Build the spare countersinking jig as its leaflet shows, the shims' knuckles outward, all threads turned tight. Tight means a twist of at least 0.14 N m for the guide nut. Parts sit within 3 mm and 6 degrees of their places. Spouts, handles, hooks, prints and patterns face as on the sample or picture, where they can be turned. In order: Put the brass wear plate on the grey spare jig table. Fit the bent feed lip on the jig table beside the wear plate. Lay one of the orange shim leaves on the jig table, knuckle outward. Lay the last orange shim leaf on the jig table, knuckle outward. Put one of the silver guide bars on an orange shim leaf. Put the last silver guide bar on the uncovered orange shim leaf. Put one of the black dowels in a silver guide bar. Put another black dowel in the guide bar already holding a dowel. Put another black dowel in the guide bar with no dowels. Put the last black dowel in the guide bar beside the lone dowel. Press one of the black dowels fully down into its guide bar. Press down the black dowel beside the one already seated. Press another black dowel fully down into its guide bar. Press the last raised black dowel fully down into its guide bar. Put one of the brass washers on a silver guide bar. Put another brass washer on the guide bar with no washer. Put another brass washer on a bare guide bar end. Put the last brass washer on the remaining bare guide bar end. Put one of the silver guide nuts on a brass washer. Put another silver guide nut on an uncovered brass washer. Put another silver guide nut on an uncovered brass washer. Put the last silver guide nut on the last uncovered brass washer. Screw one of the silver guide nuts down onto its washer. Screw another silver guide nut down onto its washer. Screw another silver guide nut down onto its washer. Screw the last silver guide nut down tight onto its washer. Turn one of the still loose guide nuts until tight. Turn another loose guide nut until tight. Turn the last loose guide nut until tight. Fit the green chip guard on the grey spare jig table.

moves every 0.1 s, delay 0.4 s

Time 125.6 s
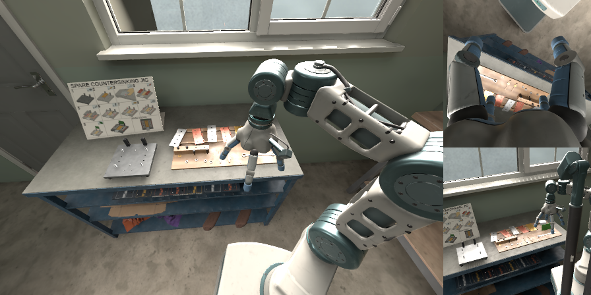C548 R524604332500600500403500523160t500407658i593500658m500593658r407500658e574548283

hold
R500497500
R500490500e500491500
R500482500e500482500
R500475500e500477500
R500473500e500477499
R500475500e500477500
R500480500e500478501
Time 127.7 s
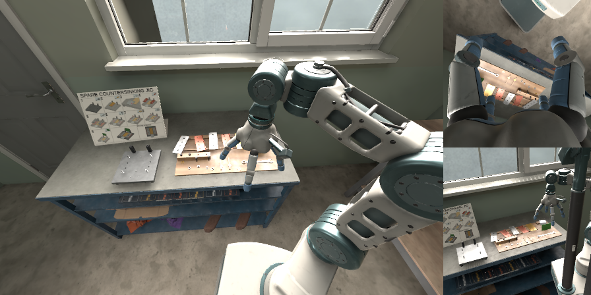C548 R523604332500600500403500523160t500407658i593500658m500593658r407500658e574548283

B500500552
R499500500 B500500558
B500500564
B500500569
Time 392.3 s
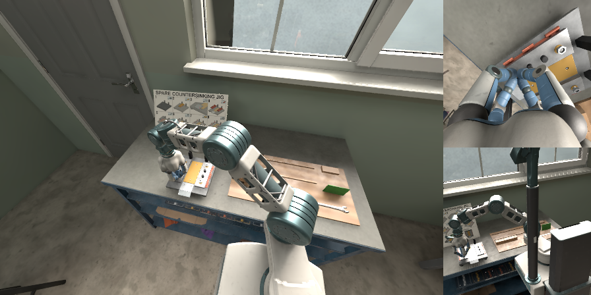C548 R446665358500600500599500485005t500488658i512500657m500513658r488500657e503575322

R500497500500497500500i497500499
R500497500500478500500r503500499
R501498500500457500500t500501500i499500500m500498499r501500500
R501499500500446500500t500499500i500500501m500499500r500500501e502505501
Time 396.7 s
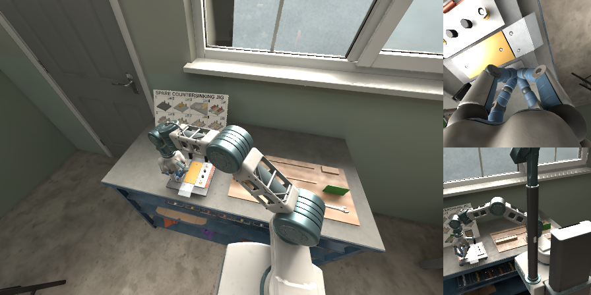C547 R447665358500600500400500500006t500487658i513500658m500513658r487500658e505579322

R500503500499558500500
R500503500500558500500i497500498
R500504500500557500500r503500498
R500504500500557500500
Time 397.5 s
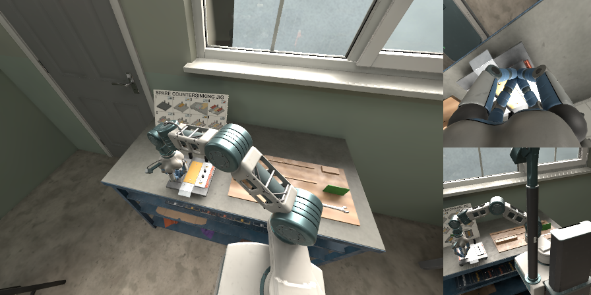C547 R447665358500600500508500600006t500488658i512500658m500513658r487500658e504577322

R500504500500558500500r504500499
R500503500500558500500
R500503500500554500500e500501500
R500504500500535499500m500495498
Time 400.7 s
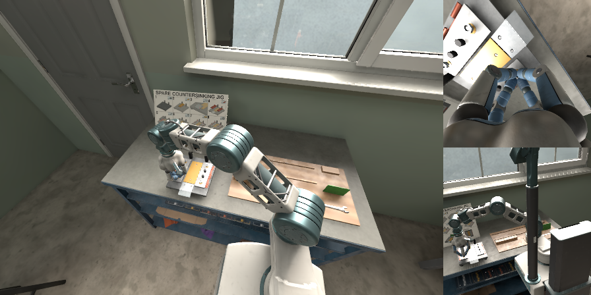C548 R447664358500600500400500499006t500488658i513500658m500513658r487500658e506578322

R500500500500444500500e502503499
R500500500500444500500
R500500500500444500500
R500500500500443500500
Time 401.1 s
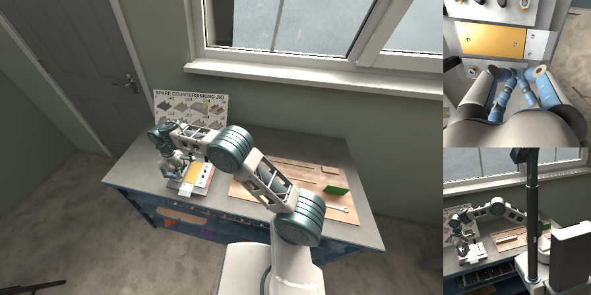C548 R447664358500600500426500433006t500488658i513500658m500513658r487500658e506579322

R500500500500447501500e502505501
R500503500500466501500
R501507500500491500500
R500506499500521500500
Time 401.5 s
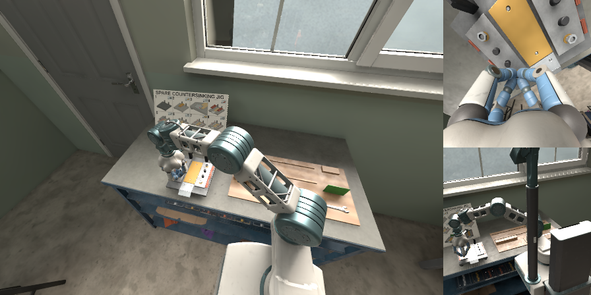C548 R447664358500600500499500400006t500488658i513500658m500513658r487500658e506580322

R500504500500544500500
R500504500500555500500m500499499
R500504500500558499500
R500503500500558499500m500498499
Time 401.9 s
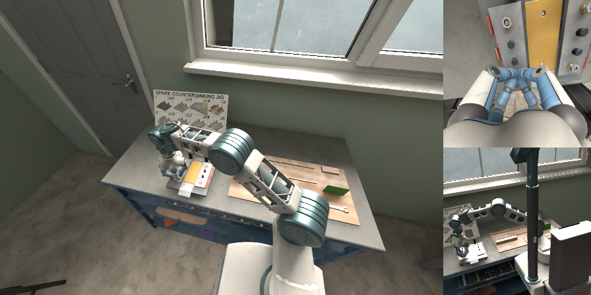C547 R447666358500600500527500404006t500487658i513500658m500513658r487500658e506581322

R500503500500558500500i498500499
R500503500500558500500e500502500
R500503500499558500500i497500499r502500499
R500504500499557500500m500497499
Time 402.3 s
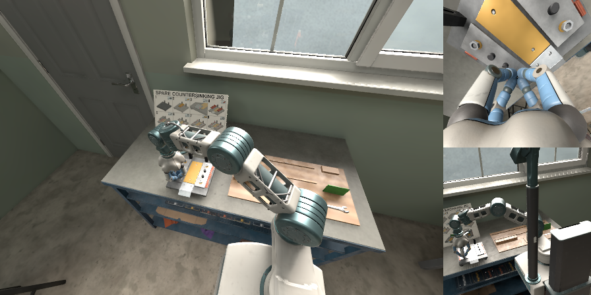C548 R447666358500600500449500414007t500487658i513500658m500513658r487500658e505580322

R500504500500557500500t500501499
R500503500500558500500t500502499
R500503500500558500500i497500499
R500503500500557500500e500501500
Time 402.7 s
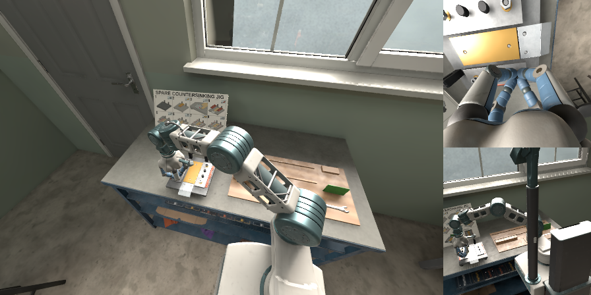C548 R446665358500600500402500479006t500487658i513500658m500513658r487500658e505579322

R500503500500557500500
R500503500500558500500i497500499r503500499
R500504500500558500500i496500499
R500503500500558500500m500497499
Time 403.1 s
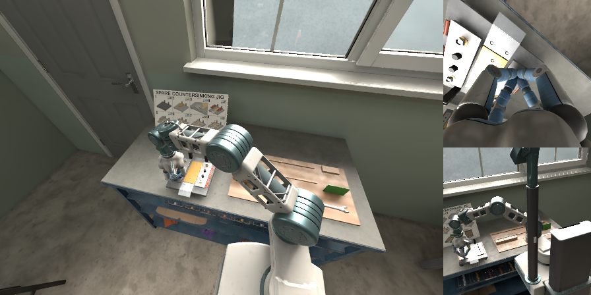C548 R447665358500600500413500549006t500487657i513500658m500513658r487500658e505578322

R500503500500558500500
R500504500499557500500m500496498e499501502
R500504500500557500500t500502500r504500499e499503501
R501503500500558500500i496500498
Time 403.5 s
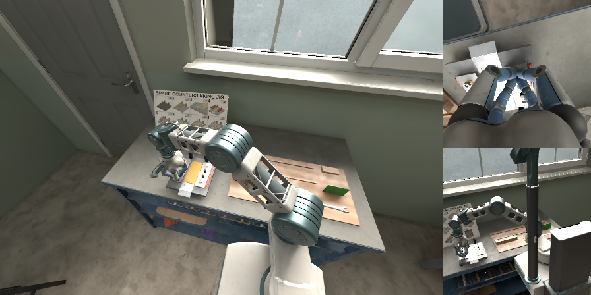C547 R447666358500600501478499597006t500488657i513500658m500513658r487500658e505578322

R501504500500558500500r504500498
R500504500500558500500t500502499r504500498
R500504500500558500500
R500504500500557500500r504500498
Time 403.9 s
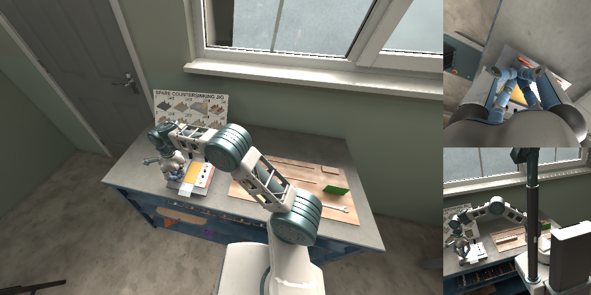C547 R446666358500600500565500576005t500488658i512500658m500512658r487500658e504577322

R501504500500553500500i496500498
R500504500500535500500
Rr504500498
hold
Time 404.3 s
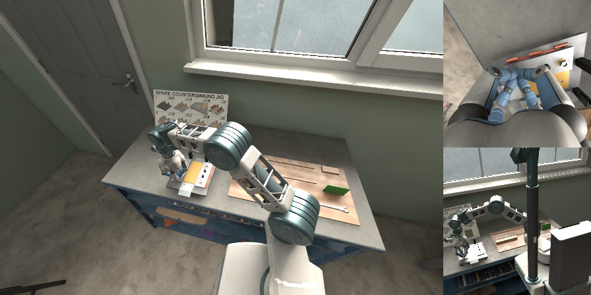C547 R446666358500600500600500504005t500488658i512500658m500512657r487500658e504575322

hold
R501500500r505500498
R501496500499497499500
R500497500500478500500t500501499i496500498e503503500
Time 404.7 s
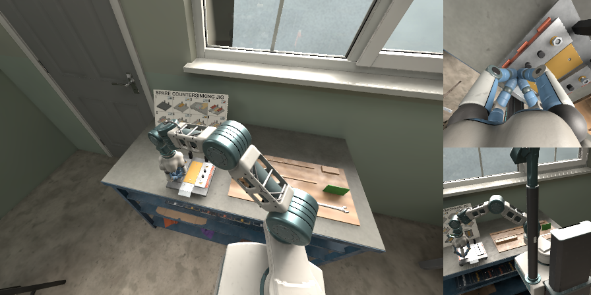C547 R446666358500600500597500474005t500488658i512500658m500512657r488500658e503575322

R500498500500457500500t500500499i499500500m500499500r501500500
R501499500500446500500t500499500i500500499m500500501r500500499
R500500500500444500500i501500500m500501500r499500500
R500500500500444500500t500501500i500500499m500500499
R500500500500444500500t500501500i499500500m500499499r501500500
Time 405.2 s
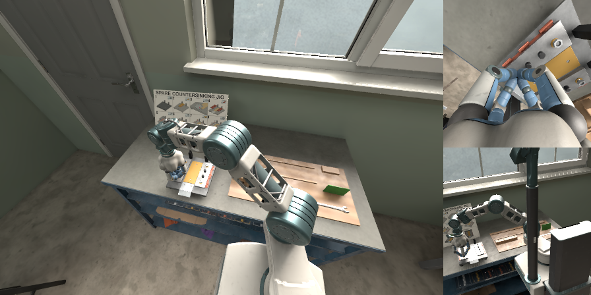C548 R447665358500600500599500487004t500488658i512500658m500512657r488500657e504575322

R500500500499444500500i499500500r501500500e502504501
R500500500499443500500m500499500
R500500500500443500500
R500500500500444500500
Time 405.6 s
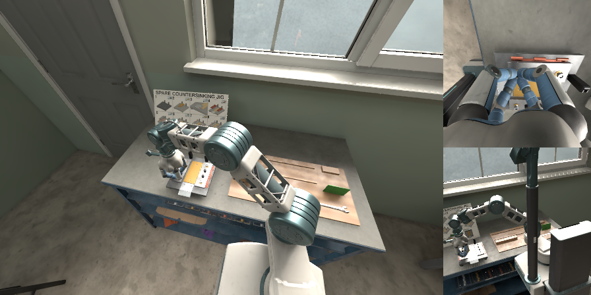C548 R447665358500600500571499570006t500487658i513500657m500513658r487500658e504576322

R500500500500444500500
R501500500500444500500e503506500
R500500500500444500500
R500500500500443500500
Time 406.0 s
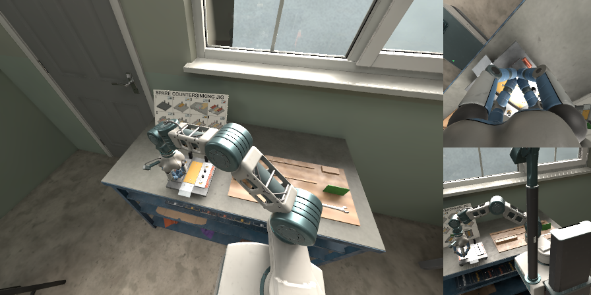C548 R447665358500600500507500600006t500487658i513500658m500513658r487500658e505577322

R500500500500443500500
R500500500500444500500
R500500500500444500500
R500500500500444500500
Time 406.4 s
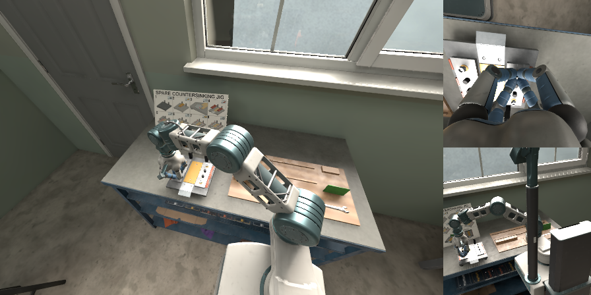C548 R447664358500600500424500565006t500487658i513500658m500513658r487500658e505578322

R500500500500444500500
R500500500500444500500e502504500
R500500500500443500500
R501500500500443500500
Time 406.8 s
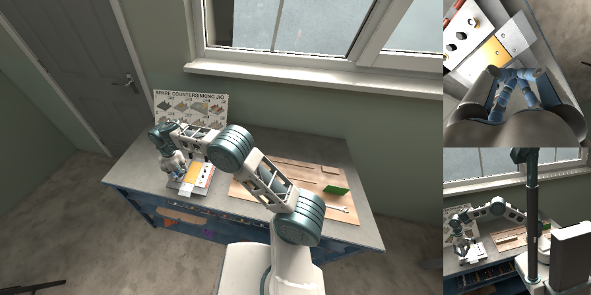C548 R447665358500600500400500499006t500487658i513500658m500513658r487500658e506578322

R500500499500444500500
R500500499500444500500
R500500500500443500500
R500500500500447500500e502504499
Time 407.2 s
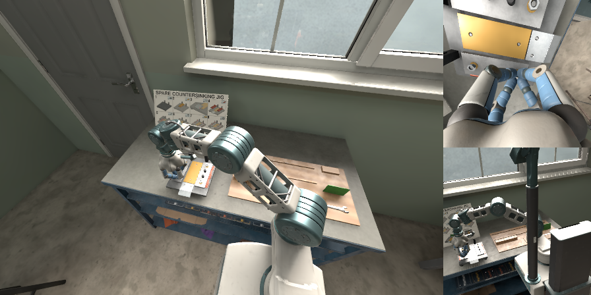C548 R447665358500600500433499426006t500487658i513500658m500513658r487500658e506580322

R500504500500467500500
R500506500500491500500
R500505500501521500500
R500504500501544500500
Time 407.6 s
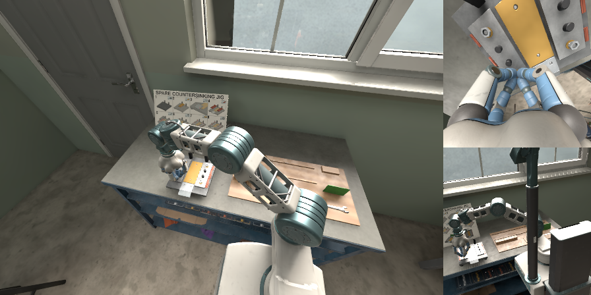C548 R447665358500600499520499402006t500487658i513500658m500513658r487500658e506581322

R500504500500555500500
R500504500500558500500i498500499
R501503500500558500500e500500500
R500503500500558500500i497500499r502500499
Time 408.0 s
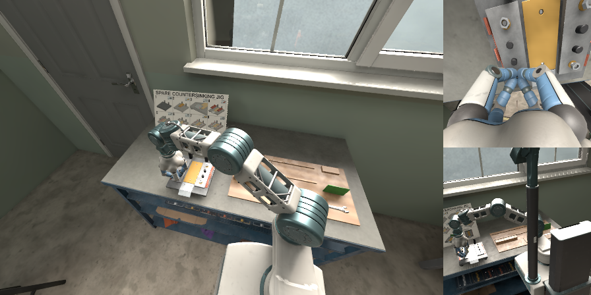C547 R446666358500600500518500402006t500487658i513500658m500513658r487500658e506581322

R500503500499558500500t500501499m500498499
R500503500499558500500
R500503500500557500500e499500500
R500503500500557500500t500502499i496500498
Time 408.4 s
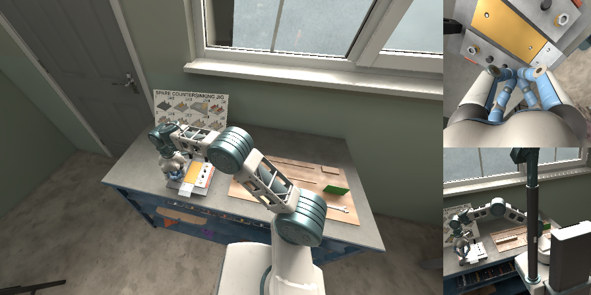C547 R447666358500600500449500414006t500487658i514500658m500513658r487500658e506580322

R500503500500558500500
R500503500500558500500m500498499r503500498
R500503500500558500500i496500498
R500503500499558500500e499503502
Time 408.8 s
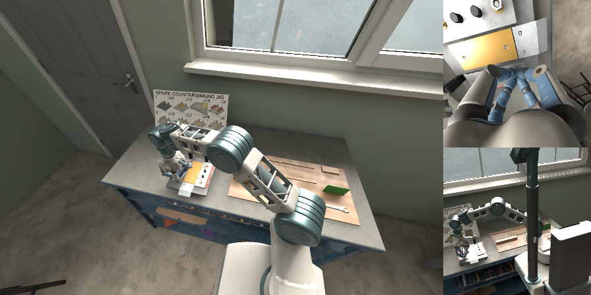C548 R447666358500600500402500479006t500487657i513500658m500513658r487500658e505579322

R500503500499558500500
R501503500500557500500t500503500i496500498m500498499r504500499
R500503500500557500500
R500503500500558500500i495500498m500497499
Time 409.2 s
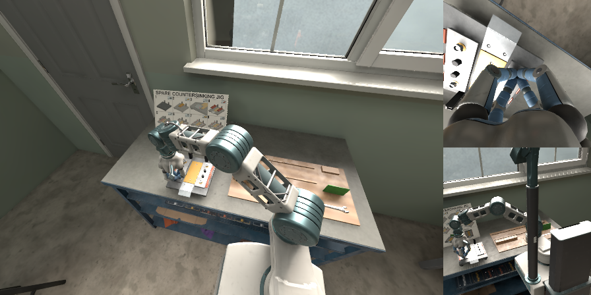C548 R446666358500600501425499566006t500487657i513500658m500512657r487500657e505578322

R500503500500558500500
R500503500500558500500i495500499r505500499e499502501
R500503500500558500500t500502499
R501504501500558500500r505500498
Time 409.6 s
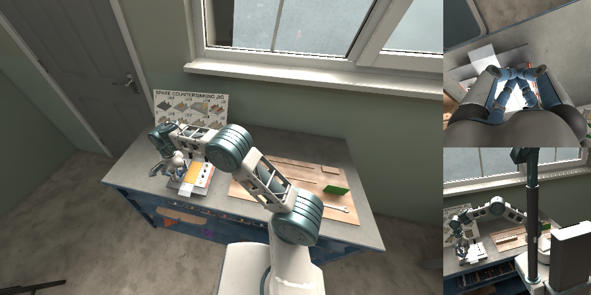C547 R447666358500600500487500599006t500488658i513500657m500513658r487500658e505578322

R500504500500557500500m500496499
R501504500500557500500
R501504500500558500500t500502498i495500497
R501504500500554500500m500496498r505500497
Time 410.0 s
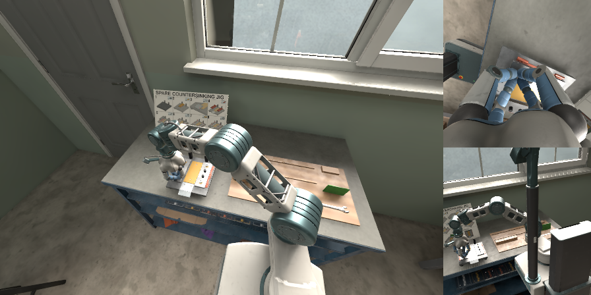C548 R446666358500600500565500576005t500488658i512500658m500513658r487500658e504577322

R500504500500535499500
hold
R500504500499503500500m500496498
hold
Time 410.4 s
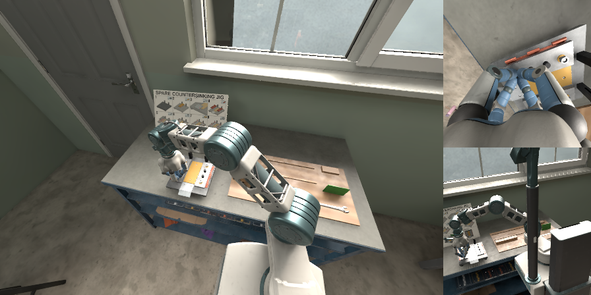C547 R447666358500600500600500494005t500488658i512500658m500512658r488500658e504575322

R500504500500501500500t500501500
Rm500496498
hold
R500503500
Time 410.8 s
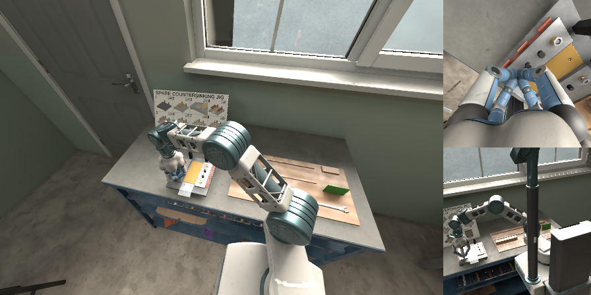C547 R447666358500600500597500474005t500488657i512500657m500512658r488500657e503575322

R500500500
R500497500500497500500
R501497500500478500500t500501500m500496498e503503500
R501498500500457500500t500501500i499500499m500499499r501500500
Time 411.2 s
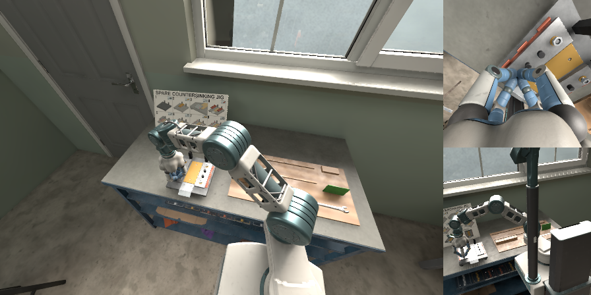C548 R446666358500600500597500474005t500488657i512500657m500512658r488500657e503575322

R501499500500446500500t500500499i501500500m500499500r500500501
R499499500500444500500t500500499m500500501
R500500500500444500500t500500499m500499500
R500500500500443500500t500501500m500499499
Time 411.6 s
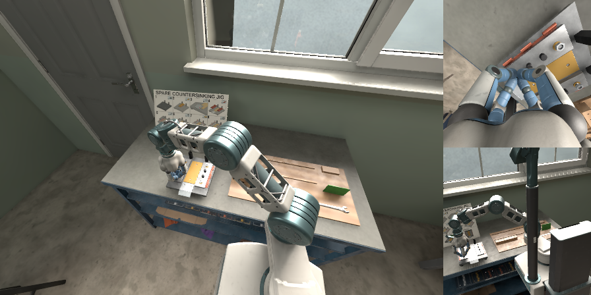C548 R447665358500600500600500495005t500488658i511500657m500512657r488500657e504575322

R500500500499443500500t500501500i499500500
R500500500499444500500e503505501
R500500500500444500500
R501500500500444500500
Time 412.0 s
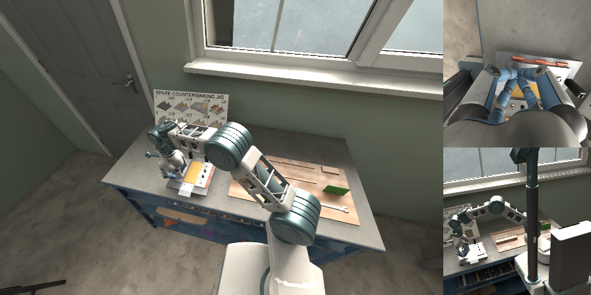C548 R447665358500600500572500570006t500487657i513500657m500513658r487500658e504576322

R500500499500443500500
R500500500500443500500
R500500500500444500500
R500500500500444500500e500504501
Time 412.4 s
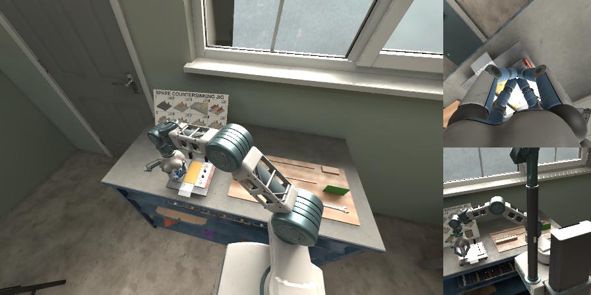C548 R447665358500600500497500600006t500488657i513500658m500513657r487500658e505577322

R500500500500444500500r501500499
R501500500500444500500
R500500500500443500500
R500500500500443500500e501506501
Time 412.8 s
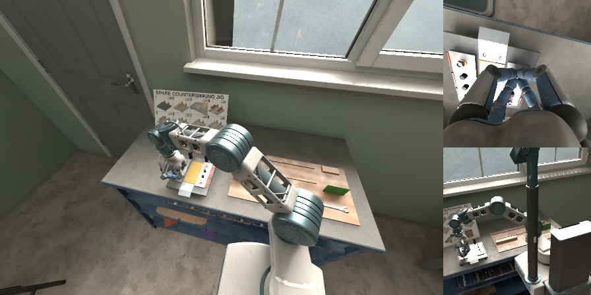C548 R447665358500600500418500557006t500488657i513500658m500513657r487500658e505578322

R500500500500444500500
R501500500500444500500
R499500499500444500500
R500500500500444500500
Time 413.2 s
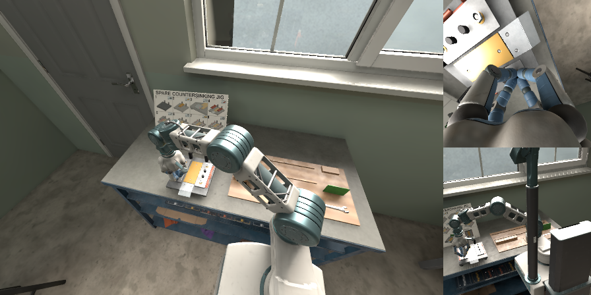C548 R447665358500600500402500478006t500488657i513500658m500512657r487500658e506579322

R500500500500443500500
R500500500500443500500
R500500500500444500500
R500500500500448500500e502504499
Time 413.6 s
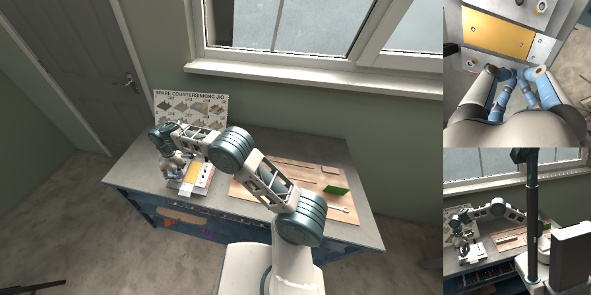C548 R447665358500600500450500414006t500488657i513500658m500512657r487500658e506580322

R500504500500466500500
R501507500500491500500
R501505500500521500500
R501504500500544500500
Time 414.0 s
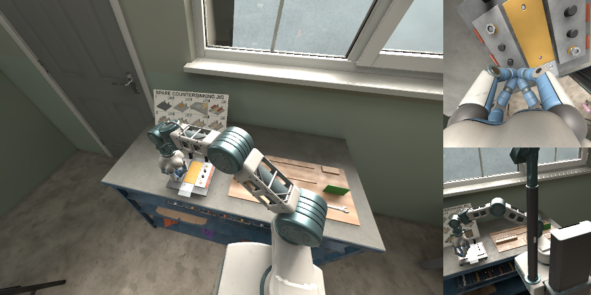C548 R447665358500600499519499402006t500488657i513500658m500512657r487500658e506580322

R500504500500555500500
R500503500500558500500m500499500
R500503500500558500500t500501500i498500499e500501500
R500504500500558500500
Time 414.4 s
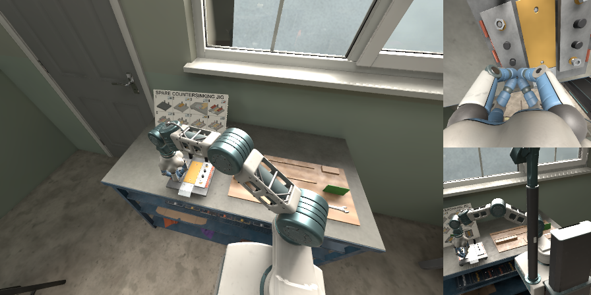C547 R447666358500600500518500402006t500488657i513500658m500512657r487500658e506581322

R500504500500558500500r502500499
R500504500500558499500
R500504500499557499500i497500499
R500503500500557500500e500502500
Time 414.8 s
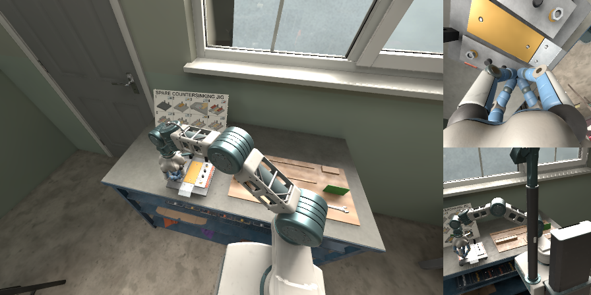C547 R446666358499600500432500426006t500487658i513500658m500513658r487500658e506580322

R500503500500558500500m500498500
R500504500500558500500r503500499
R500504500500558500500
R500503500500558500500t500502499
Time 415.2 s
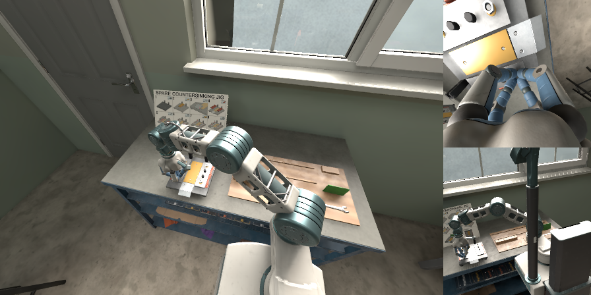C548 R447666358500600500400500499006t500487658i513500658m500513658r487500658e505580322

R500504500500558500500i497500499m500498499r503500498
R500504500500557500500i496500499
R500504500500557500500
R500504500500558500500r504500498e500502500
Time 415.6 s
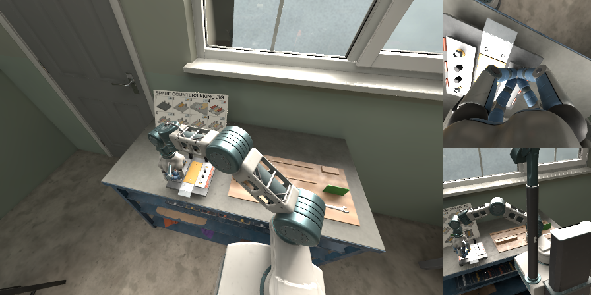C547 R447666358500600501425500566006t500487658i513500658m500512658r487500658e505579322

R500504500500558500500
R501504500500557500500i497500498
R501504500500557500500m500498498r504500499
R501504500500558500500t500502499
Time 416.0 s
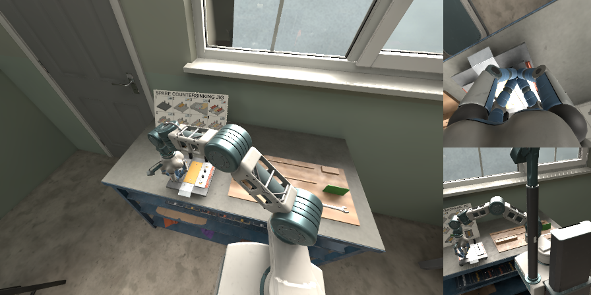C547 R446666358500600500498500600006t500488658i512500658m500512658r487500657e504578322

R500504500500558500500
R500503500500558500500
R501503500500558500500m500497499e500501501
R501504500500554500500r504500498
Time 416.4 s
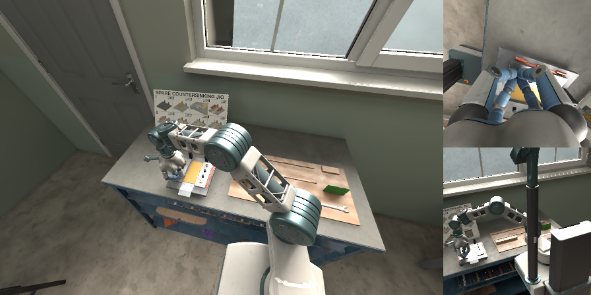C547 R447666358500600500572500569006t500488658i512500658m500513658r487500657e504577322

R501504500500535500500m500496499
Rr504500498
hold
Rt500502500i496500499
